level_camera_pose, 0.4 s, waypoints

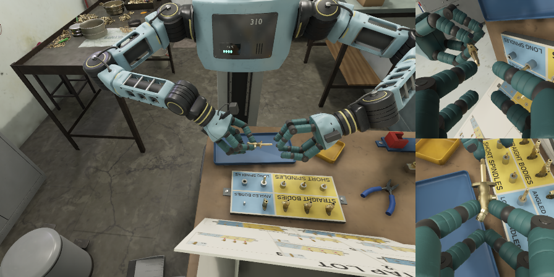R 79 479 404, 75 63 -22, -30 2 -95, 5, tips 19 -11 130, 19 11 130, -19 5 130, -19 -5 130. L 166 445 371, -90 43 -7, 43 83 -37, 14, tips 19 15 131, 19 -15 131, -19 -15 131, -19 15 131. Base. Camera 567, -4 74 67, 100 6 0
R520620351575563478470502405005t500500500i500500500m500500500r500500500 L541611343410543493543583463014t500500500i500500500m500500500r500500500 B500500500

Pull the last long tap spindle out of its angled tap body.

R524618355575563478471502404000t500510496i502486493m500484492r500515492 L545610345403525498525596493015t500501500
